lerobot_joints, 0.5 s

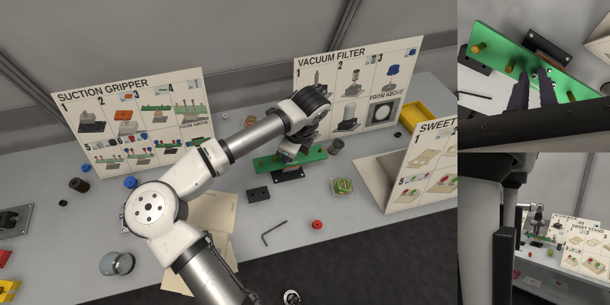R joints -12 94 84 109 84 95 62, 586 -319 100, 0 1 -100, 34 -94 -1, 16. Torso joints 605. Base. Camera 445 -16 655, 41 -27 -87, -60 -80 -4
{"j1.pos": -12.0, "j2.pos": 93.9, "j3.pos": 84.1, "j4.pos": 109.2, "j5.pos": 84.4, "j6.pos": 94.6, "j7.pos": 62.4, "grip.pos": 14, "t1.pos": 605.0, "forward.pos": 0.0, "left.pos": 0.0, "turn_left.pos": 0.0}

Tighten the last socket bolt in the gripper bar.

{"j1.pos": -12.3, "j2.pos": 97.3, "j3.pos": 86.5, "j4.pos": 109.3, "j5.pos": 82.1, "j6.pos": 91.2, "j7.pos": -7.2, "grip.pos": 14, "t1.pos": 605.0, "forward.pos": -0.1, "left.pos": 0.1, "turn_left.pos": 0.0}
